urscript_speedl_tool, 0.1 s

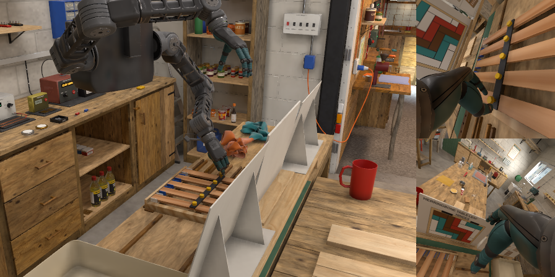R 91 276 1364, 0 100 0, 77 0 -63, 96, tips 15 -12 123, 21 106 124, 4 106 125, -13 107 122. L 68 770 1643, 31 94 17, -43 -2 90, 13, tips 15 -27 124, 15 -67 125, 7 -44 71, -10 -40 65. Base. Camera 866, 1 35 93, 100 -2 0

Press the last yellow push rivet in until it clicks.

speedl(in_tool([0.000, 0.000, 0.000, 0.00, 0.00, 0.00]), a=5) # right
rq_move(0) # right
set_thumb([0.000, 0.000, 0.000]) # right
set_index([0.000, 0.000, 0.000]) # right
set_middle([0.000, 0.000, 0.000]) # right
set_ring([0.000, 0.000, 0.000]) # right
speedl(in_tool([-0.005, -0.003, -0.019, 0.04, 0.48, -0.06]), a=5) # left
rq_move(220) # left
set_thumb([0.000, 0.000, 0.000]) # left
set_index([0.000, 0.000, 0.000]) # left
set_middle([-0.010, 0.000, 0.010]) # left
set_ring([0.000, 0.001, 0.011]) # left
set_base([0.000, 0.000, 0.00])
